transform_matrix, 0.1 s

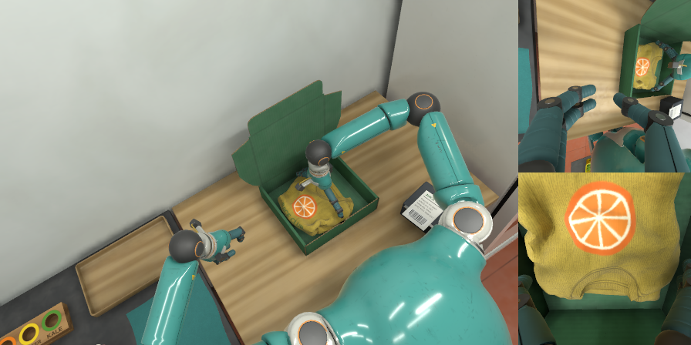R 463 -82 39, -1 0 -100, 100 1 -1, 126, tips 0 -102 126, 12 103 128, -12 102 129. L 401 248 212, 18 -42 -89, 0 -91 42, 24, tips 0 21 145, 12 -20 146, -12 -20 147. Base. Camera -66 297 1189, 52 -19 -83, -54 -83 -15
right matrix: -0.011 1.000 -0.005 0.463 1.000 0.011 0.002 -0.082 0.002 -0.005 -1.000 0.039; gripper: 0.126; thumb: 0.000 -0.102 0.126; index: 0.012 0.103 0.128; middle: -0.012 0.102 0.129
left matrix: 0.983 0.000 0.183 0.401 0.078 -0.906 -0.415 0.248 0.166 0.422 -0.891 0.212; gripper: 0.024; thumb: 0.000 0.021 0.145; index: 0.012 -0.020 0.146; middle: -0.012 -0.020 0.147
base: 0.000 0.000 0.000

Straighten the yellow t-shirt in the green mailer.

right matrix: -0.011 1.000 -0.005 0.463 1.000 0.011 0.002 -0.082 0.002 -0.005 -1.000 0.036; middle: -0.012 0.102 0.128
left index: 0.012 -0.021 0.146
